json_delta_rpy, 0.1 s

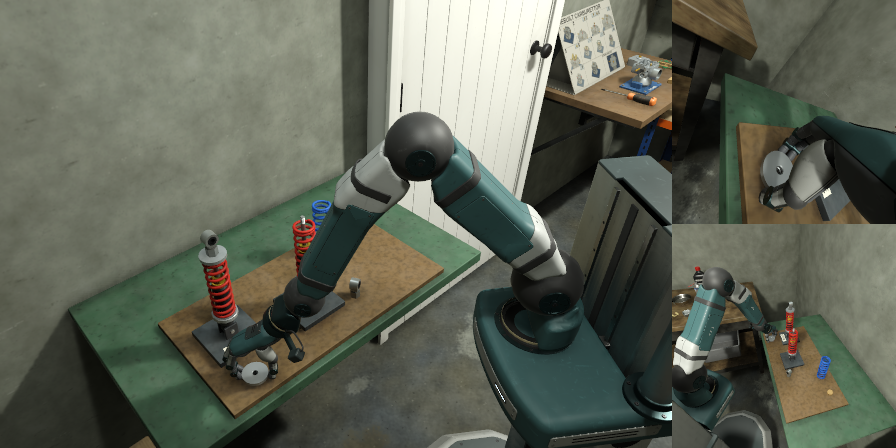R 581 -84 31, 0 0 -100, 98 -19 0, 51, tips 15 11 125, 21 77 125, 4 77 125. Base. Camera 477 624 928, -8 -79 -60, -99 12 -2

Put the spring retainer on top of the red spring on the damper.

{"arm": {"grip": 0.48, "thumb": {"thumb_x": -0.1, "thumb_y": 3.4, "thumb_z": 0.0}, "index": {"index_x": 0.0, "index_y": 2.0, "index_z": 0.2}}}
